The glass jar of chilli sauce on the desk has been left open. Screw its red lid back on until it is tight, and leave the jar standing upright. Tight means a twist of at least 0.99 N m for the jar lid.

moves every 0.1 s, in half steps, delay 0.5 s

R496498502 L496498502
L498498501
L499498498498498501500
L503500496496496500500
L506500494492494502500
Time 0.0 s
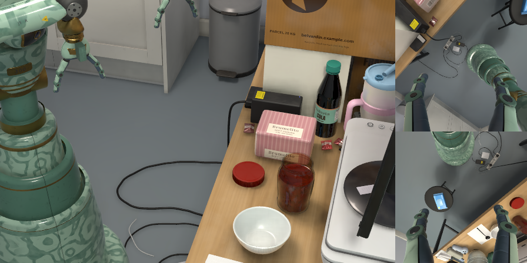C538 R440684525500600500586500551083t500451596i500549597e380649504 L486681586500600500414500449083t500550596i500451597e482666642

L512502493490492503500
L516504492488490504500e499512498
L519504488485488506500e500518496
L523504483483486507500e501520497
L528508481480484506500e500518496
L532510479479484507500e501522493
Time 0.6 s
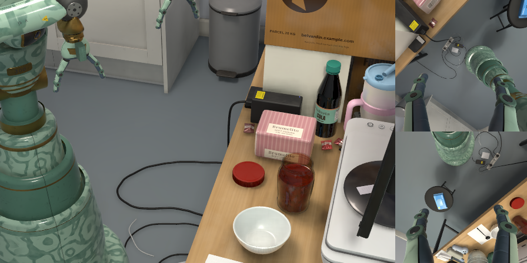C538 R440684526500600500586500551083t500451596i500549597e381649504 L487681585498600496416497446083t500550596i500451597e482667643

L534512475477484508500e502524490
R497500499 L539514471475482509500e502528487
L541516467475482509500e504528482
L543518461475482509500e506528477
L542518455476484506500e509524470
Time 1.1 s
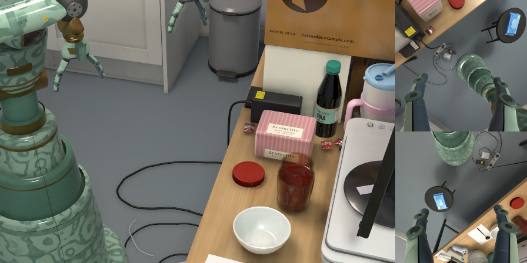C538 R440683526500600500586500551083t500450596i500549597e381648504 L494683580494598480424483438083t500550596i500451597e482672642

L541518449476484506500e511524465
L542518442478486505500e513520459
L541518436479488502500e513518452
L536514431479488500500e513516448
L533510426483490498500e515510442
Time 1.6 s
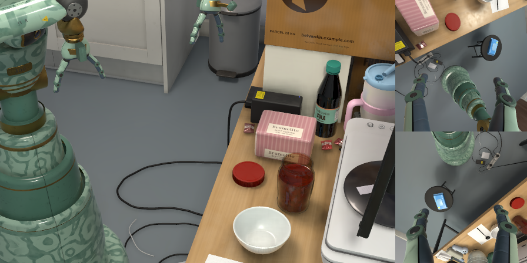C538 R440684525500600500586500551083t500450596i500549597e380649504 L505687572491591460435464433083t500550596i500451597e483679638

L531504422486492494500e516500440
L530496419486494491500e515494438
L528490420489494488500e514486436
L525484423492496484500e512480437
L523478429494498480500e511472440
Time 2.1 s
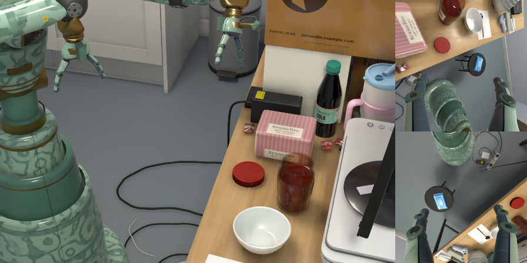C538 R440684525500600500586500551083t500450596i500549597e380649504 L517692555494581441445448434083t500550596i500451597e486684627

L523476436499502476500e509466443
L523474445502504474500e508458446
L523474454506506472500e503458451
L524474465507506471500e502458456
L525470475510504472500e499458460
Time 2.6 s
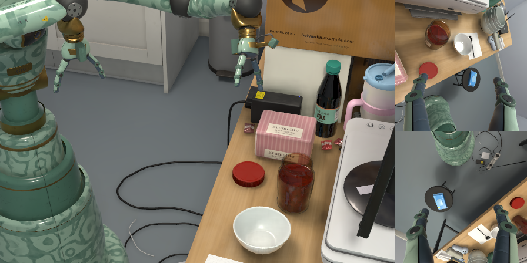C538 R440684525500600500586500551083t500450596i500549597e380649504 L527691531506573432443447437083t500550596i500451597e490680608

L529466487512504471500e497458465
L528464494510504472500e498456471
L529464498509502475500e495460478
R496498502 L527462504510500477500e493468479
L523462506508498477500e495470482
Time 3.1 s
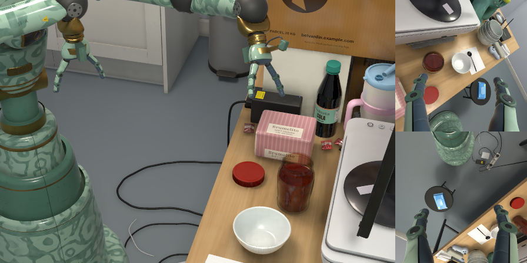C538 R440684525500600500586500551083t500450596i500549597e381649504 L533685518520573434431463438083t500550596i500451597e491671598

L521466509506498481500e497474486
L516470509504498486500e493480486
L511478508503498489500e494482489
L505484504503500492500
L500490504
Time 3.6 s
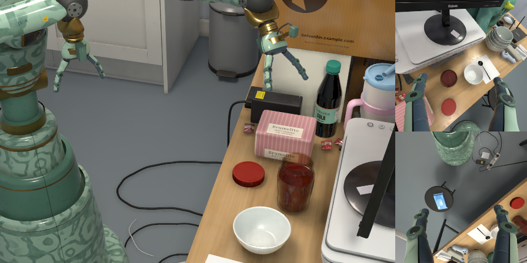C538 R440684525500600500586500551083t500450596i500549597e381648504 L542676517536572441423487437083t500550596i500451597e491660593

hold
hold
hold
hold
hold
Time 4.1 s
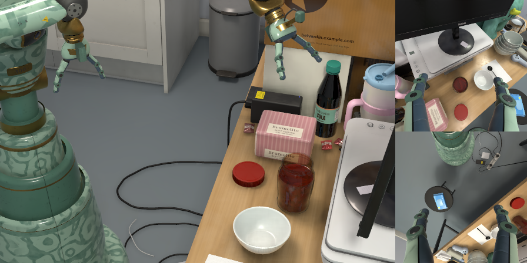C538 R440684525500600500586500551083t500450596i500549597e381649504 L548669518546570444423500436083t500550596i500451597e490654591

L492496502
hold
hold
L495498503
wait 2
R496502502 L496502500
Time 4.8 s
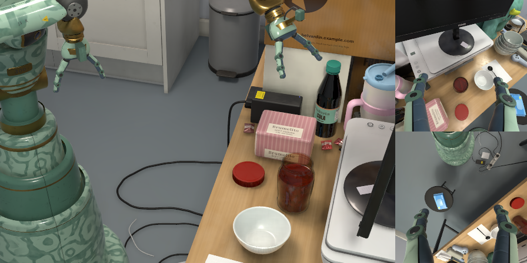C538 R440684525500600500586500551083t500450596i500549597e381649504 L547669518546570444423500436083t500550596i500451597e490654592

R496512500e505530497 L496512500e501526488
R497524499e508552494 L496524500e501546486
R498534501e511562494 L496534500502500499500e501556486
R498544501e508566494 L496542502e503560489
R496554500e508572494 L496552502e504568491
R498554501e508570494 L496552502e504566491
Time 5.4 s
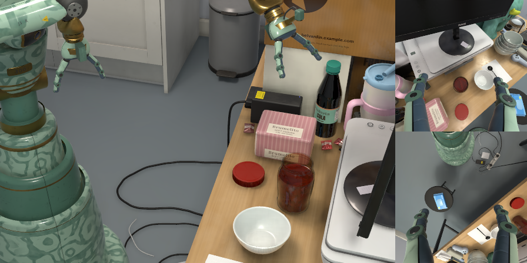C538 R440684525500600500586500551083t500450596i500549597e381651504 L547670519546570444423500436083t500550596i500451597e490656592

R496546502e508560494 L496546502e503558492
R496538502e506552494 L496538502e502550490
R496530500e504544495 L494532501e503544489
R497534499e507544496 L496534500500500500500e502544490
R498534501e507544496 L496532502e502542490
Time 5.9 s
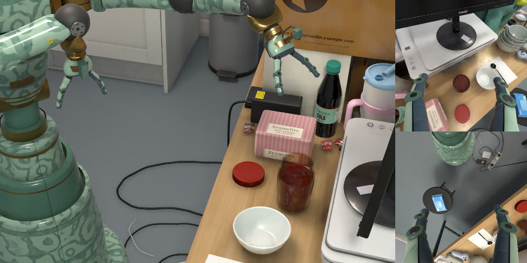C538 R440696525500600500586500551083t500450596i500549597e383669502 L547682518546570445423500436083t500550596i500451597e492673591

R498530501e507540496 L496528502e502538490
R496530502e504540495 L496530502e503540492
R496534502e506544494 L496534502e503544492
R498534501e506546494 L496534502e503546489
R498534501e506548494 L496534502e503548489
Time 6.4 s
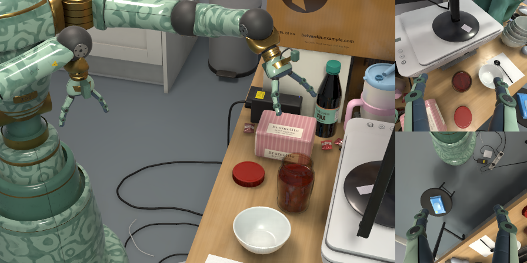C538 R440707525500600500586500551083t500450596i500549597e384681501 L547693518546570445423500436083t500550596i500451597e493686590

R496536502e506548494 L496534500e503548489
R496540502e506550494 L496536502e503550489
R496538502e506550494 L496536502e502550490
R496532502e507546496 L496532502e502546490
R496532502e507544496 L496530502e503544489
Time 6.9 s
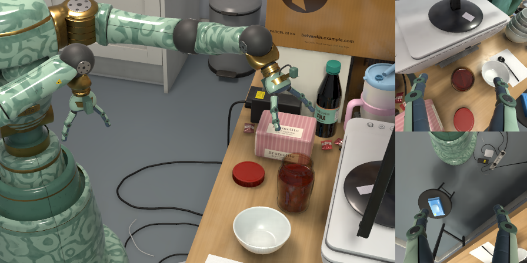C538 R440716525500600500586500551083t500450596i500549597e385693499 L547702518546570445423500436083t500550596i500451597e494698590

R498532501e509544495 L496530502e502548487
R498526501e509544495 L495524503e502550483
R496514502e508534498 L494512501e500538482
Le497520486
hold
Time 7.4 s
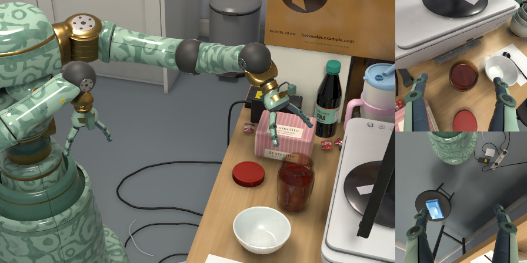C538 R440725525500600500586500551083t500450596i500549597e387703498 L547711518546570445423500436083t500550596i500451597e494709589

hold
L498500501
hold
hold
hold
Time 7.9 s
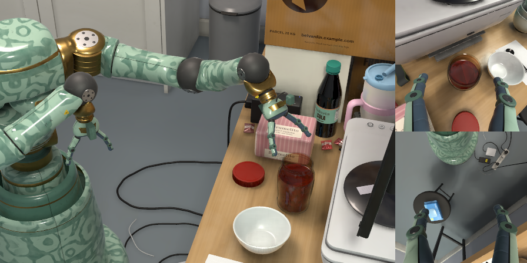C538 R440731525500600500586500551083t500450596i500549597e389712497 L547717519546570445423500436083t500550596i500451597e495719586

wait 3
L496498502
L496500500
L497506495
L497514486
L502524478
L506528477497498499500t500496500i500504500
L508524480t500493502i500511503
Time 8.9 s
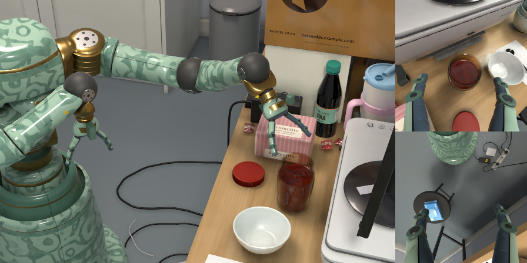C538 R440731525500600500586500551083t500450596i500549597e389712497 L547717519546570445423500436083t500550596i500451597e495719586

L508518485t500481504i500529504
L506512490t500497501i500504501
L502508495t500487501i500521500
L498504496t500477498i500536493
Li500537493
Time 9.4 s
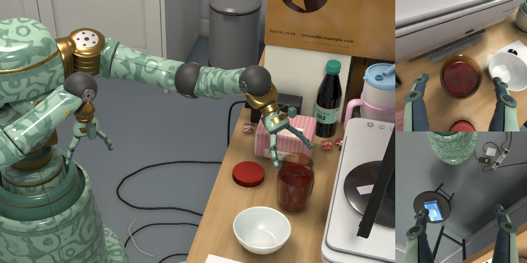C538 R440731525500600500586500551083t500450596i500549597e389712497 L549723513546569445423500436080t500546597i500455598e494721582

Lt500484498i500529495
Lt500482497i500534492
Lt500468492i500551478
Lt500463489i500555472
Lt500462487i500555467
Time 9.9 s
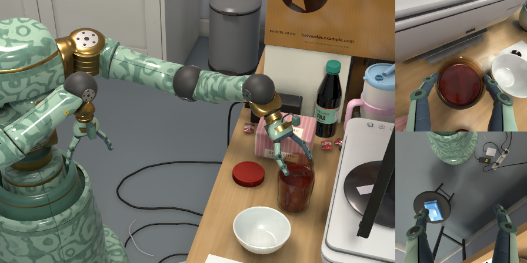C538 R440731526500600500586500551083t500450596i500549597e389712497 L550725512546569445424500436058t500534599i500465600e493721580

Lt500461485
Li500555466
hold
hold
hold
L499496503
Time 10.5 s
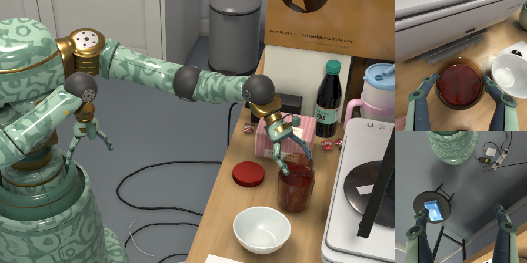C538 R440731525500600500586500551083t500450596i500549597e389712497 L550725511546569445424500436057t500533597i500465599e493721580

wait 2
R498500501499500498500 L496496502
R506500499494496494500e500490500 L495490503
R517500498491492487500e494476497 L492482502
R525500496485490481500e495470498 L476476501
R533502494482488475500e498474501 L456478503
R537504494482484474500e501486502 L446484504
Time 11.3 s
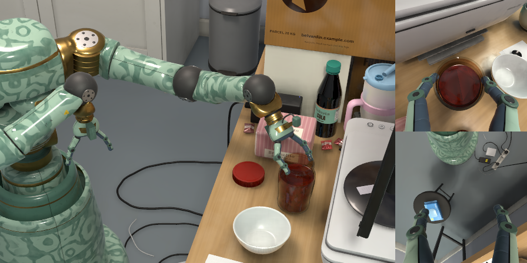C538 R440731525500600500586500551083t500450596i500549597e389712497 L550725511546569445423500436057t500532597i500465599e493721580

R537504494479484473500 L445490502
R537502494479484473500 L446494501
R537504494480486474500 L446496501
R537504494480486474500 L444496500
R538504496479484473500e505520502 L444494500
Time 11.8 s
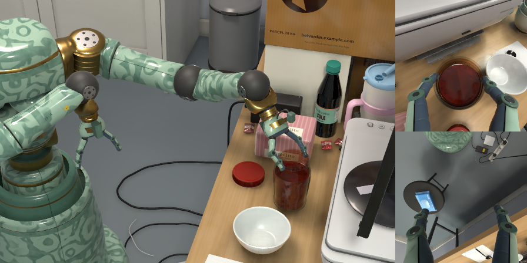C538 R446732524513599490582494557083t500450596i500549597e388706497 L546722512546569445423500436057t500532597i500465599e493721582

R538504496481484472500e505524502 L445494502
R537504494482486474500 L445496502
R537504492480486474500 L446496501
R537506494479484473500 L446496501
R537506494479484473500 L446496501
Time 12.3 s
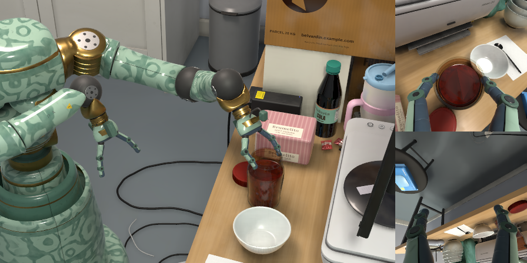C538 R457733522539589476571488570083t500450596i500549597e389706498 L532722511546569445424500436057t500532597i500465599e494725586

R538504491482486474500 L448500500
R538504491482486474500 L462506500
R537506494479484473500 L476508501
R537504494479484473500 L488508502e500502504
R539504493482486474500 L495506503
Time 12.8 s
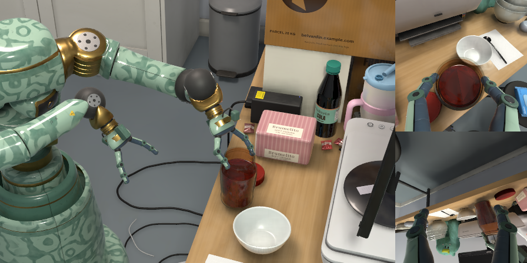C538 R469734520563571468556487582083t500450596i500549597e390711498 L518722511546569445424500436057t500532597i500465599e493728587

R539504493482486474500 L496502502
R537506492480486474500 L496500502
R530504493482488478500 L496498502
R523504497486490482500
R517502498491492487500
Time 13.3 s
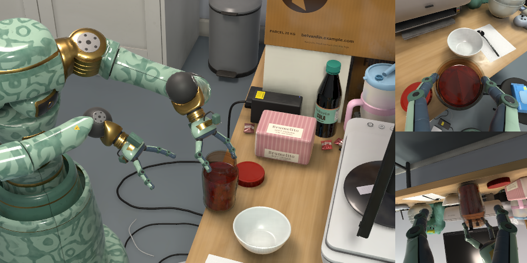C538 R480736518582547468541491591083t500450596i500549597e391717499 L510724511546569445423500436057t500532597i500465599e493729587

R510500497494494492500
hold
R498498501499500498500
hold
hold
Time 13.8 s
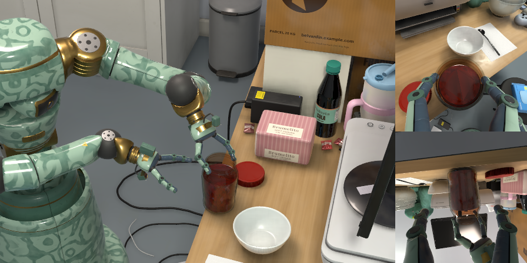C538 R490737516593523472529498596083t500450596i500549597e392724501 L510725511546569445424500436057t500532597i500465599e493730588

hold
hold
R496496500
hold
R496496500
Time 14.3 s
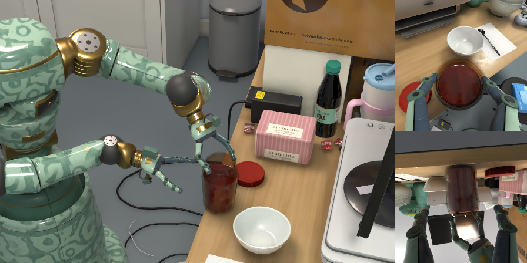C538 R492737516595519474526500596083t500450596i500549597e393726502 L510725511546569445424500436057t500532597i500465599e493730588

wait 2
R515498499
R534498496 L498498501
R552498491 L498498501
R561498486
R556498486
R542498489
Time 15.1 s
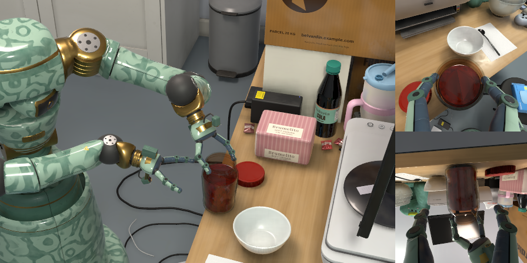C538 R493737515595519474526500596083t500450596i500549597e394726502 L510725511546569445424500436057t500532597i500465599e493730588

R529498491
R522498495t500504500i500495500
R514496497t500505500
R506496499t500505500i500496500
R500498500t500504500i500496500 Lt500462487i500555467
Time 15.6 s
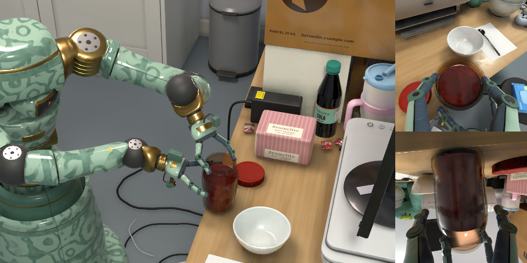C538 R506737512595519474526500596083t500450596i500549597e403724509 L510725511546569445424500436057t500532597i500465599e493730588

Rt500504500i500496500
Rt500501500i500496500
Rt500506502i500490502 L498500501t500470493i500547481
Rt500524501i500464497 Lt500489500i500519499
Rt500541495i500445483 Lt500501500i500499500
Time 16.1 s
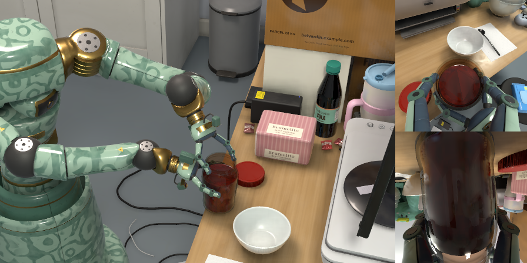C538 R511737511595519474526500596077t500456597i500544597e408723514 L510725511546569445424500436057t500532597i500465599e493730588

Rt500545490i500441474 Lt500503500i500497501
Ri500441472 Lt500503500i500495501
Rt500544488
Li500501500
Lt500506500i500502499
Li500500498
Li500497498
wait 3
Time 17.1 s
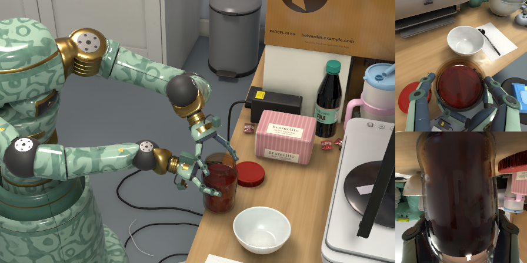C538 R511737511595519474526500596069t500460597i500540597e408723515 L510726511546569445424500436066t500537597i500461599e493730588

hold
L497498499
Li500499500
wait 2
L496480502t500507500i500493500
L500462504501500502500
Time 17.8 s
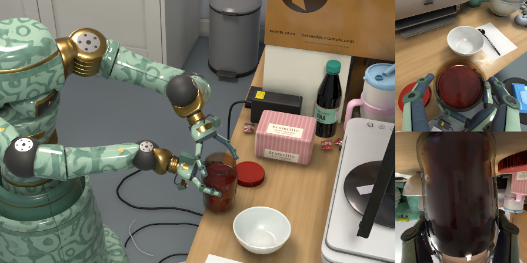C538 R511737511595519474526500596069t500460597i500540597e408723515 L510725511546569445424500436073t500543597i500459597e493730588

L509456513507492505500t500505499
L517456523513482511500
L522468529517478516500
L525482534518476517500
L527490538517474518500e504470495
L529494537515474519500e506466503
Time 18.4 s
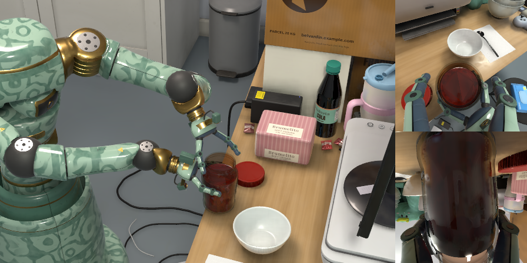C538 R511737511595519474526500596069t500460596i500540597e408723515 L510722511546570445424499436083t500549597i500452597e493728586

L530496536516474521500e505466504
L529498537514474522500e503468501
L529500537512474523500e502470504
L529504537512474523500e501474502
L526514532512474523500e499482498
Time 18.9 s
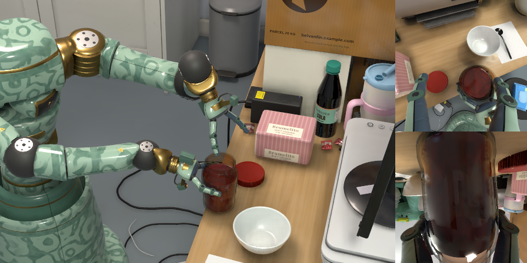C538 R511737511595519474526500596069t500460596i500540597e408723514 L517715519544583465438500422083t500550596i500451597e494720583

L521526527509474522500e500490496
L512536519508474523500e498500492
L506542511507474526500e497500486
L502546504507474526500
L498546501505476522500
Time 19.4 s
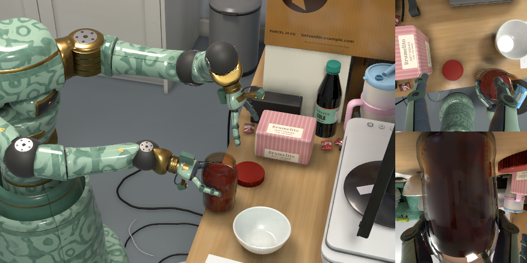C538 R511737511595519474526500596069t500460596i500540597e408723514 L525716529531594486459500409083t500550596i500451597e495712585

L497544499503482519500
L498540501500488513500
L496534502
L496524502500498500500
L496512502
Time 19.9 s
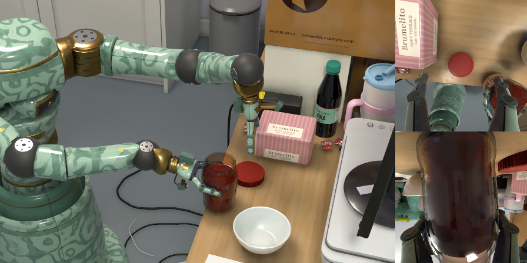C538 R511737511595519474526500596069t500460596i500540597e408723514 L529728534508600499484500401083t500550596i500451597e494712582

L496504502
hold
hold
L492512502
L489526501
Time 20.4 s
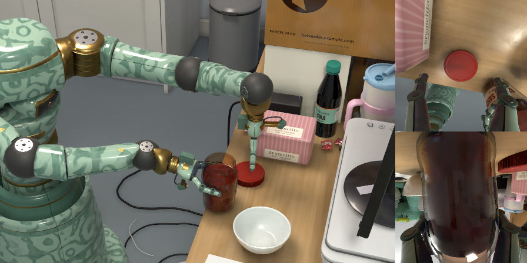C538 R511737511595519474526500596069t500460596i500540597e408723514 L529737534500600500492500400083t500550596i500451597e494715582

L488540504
L488548504t500498501i500502500
L490542503t500493502i500509502
L494532501t500497500i500504499
L496520502t500492502i500512503
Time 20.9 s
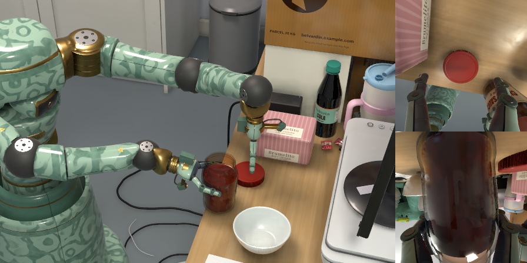C538 R511737511595519474526500596069t500460596i500540597e408723514 L529739534500600500492500400083t500550596i500451597e494717583

L496512502t500476501i500535499
Lt500495501i500507501
Lt500488501i500520499
L498500501t500483501i500528498
Lt500467497i500547487
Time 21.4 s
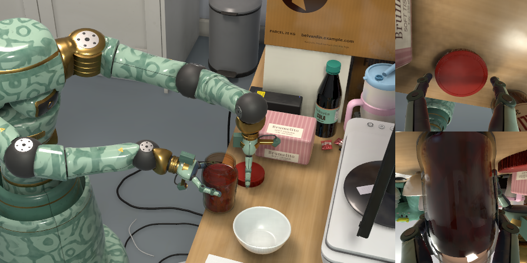C538 R511737511595519474526500596069t500460596i500540597e408723514 L527751534500600500492500400077t500545597i500457598e494723586

Lt500458492i500557475
L496500502i500557474
Lt500458488i500557470
hold
Li500558469
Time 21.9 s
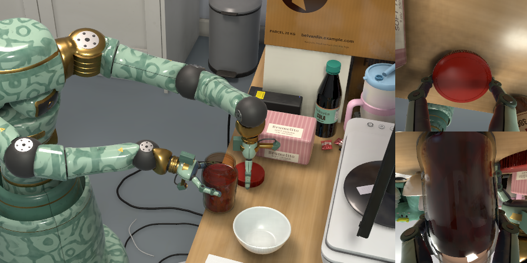C538 R511737511595519474526500596069t500460596i500540597e408723514 L527752534500600500492500400065t500539598i500463599e494723586

L496496502
L496476500
L496450500498502501500
L495424498498504501500t500462490i500560469
L494406497500508500500e501442477
L494398497500510500500e499430476
L491398496500508500500e494422476
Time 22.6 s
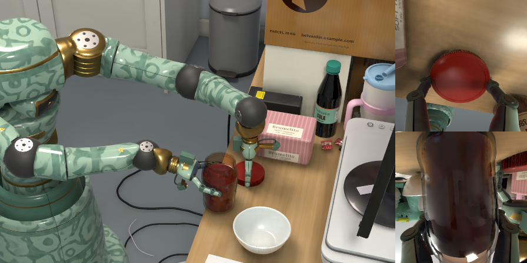C538 R511737511595519474526500596069t500460596i500540597e408723514 L527750534500600500492500400064t500536597i500461598e494723586

L479410477500508500500e485424467
L464426458500508500500e479434457
Re502500504 L450456440500510500500e473452449
L443484431500510500500e471474441
L448498435500508500500e471490445
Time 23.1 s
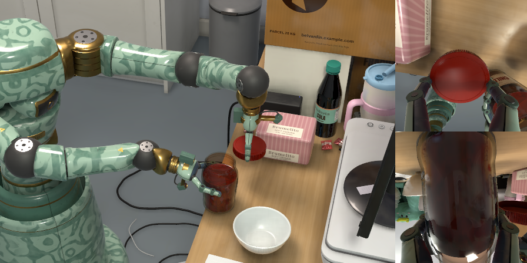C538 R511737511595519474526500596069t500460596i500540597e408723514 L526726532500600500485500401064t500536597i500461598e494708582

L457502448
L468504465497504499500
L478506480
L489504492500502500500
L495502498
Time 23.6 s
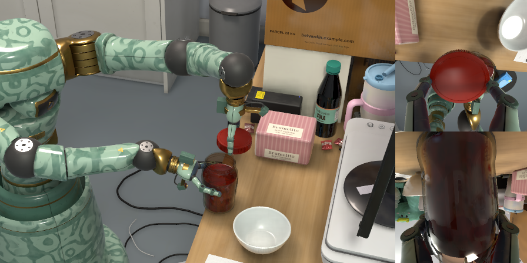C538 R511737511595519474526500596069t500460596i500540597e408723514 L516717518500600500478500403064t500536597i500461598e489697572

hold
hold
hold
hold
L496500505
